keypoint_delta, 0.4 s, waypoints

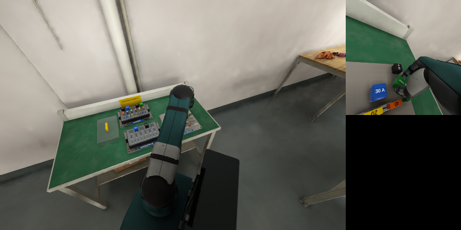R 120 775 795, -7 100 2, 36 0 93, 12, tips 15 28 124, 15 66 125, 6 43 68. Base. Head -68 46. Camera 1618, 0 72 69, 100 0 0

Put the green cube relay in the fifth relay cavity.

R499480499507500512498499490t501509498i501490497m500501495 B500500500 E501500
